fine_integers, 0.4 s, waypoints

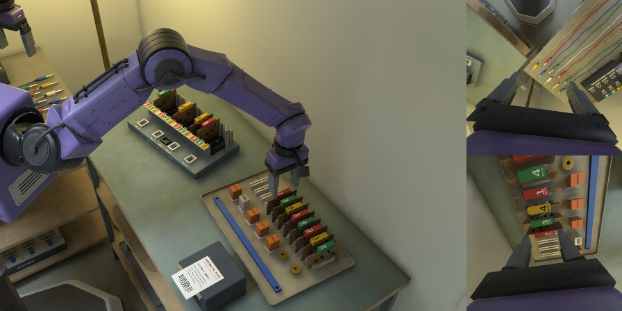R 385 -639 111, 0 0 -100, -79 61 0, 55. L 443 217 266, 0 0 -100, 0 100 0, 94. Base. Camera -435 -858 1018, 66 29 -69, 40 -91 0
38537,-63936,11059,13805,-28171,-27,5469,44315,21688,26620,-20,31412,-3,9400,0,0,0

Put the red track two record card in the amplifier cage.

38541,-63893,8378,13730,-28296,-40,5469,44324,21661,26617,-21,31413,-2,9400,23,0,-3
